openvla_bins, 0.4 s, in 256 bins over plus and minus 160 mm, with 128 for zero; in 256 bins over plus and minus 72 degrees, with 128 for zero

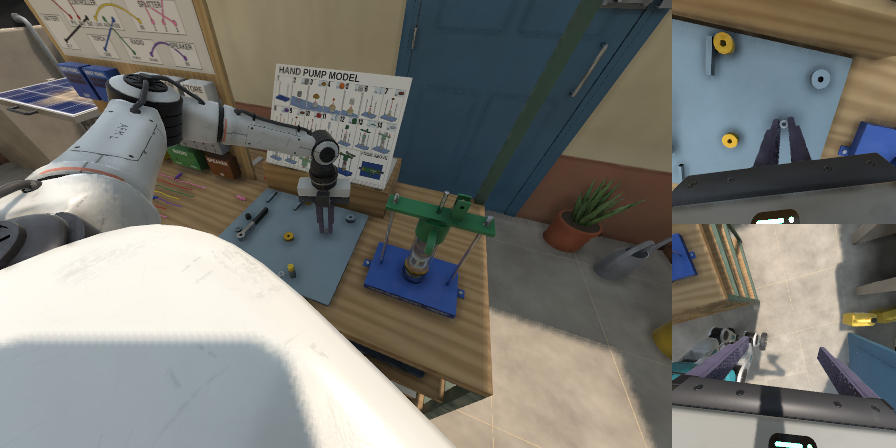R 459 242 19, 0 70 71, 71 50 -49, 128. L -29 13 705, 0 70 72, 100 3 -3, 15. Base. Head 45 46. Camera 551, 0 -70 -71

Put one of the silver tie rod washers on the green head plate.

128 128 128 128 128 128 255 152 96 71 128 130 130 26 128 128 128 128 128
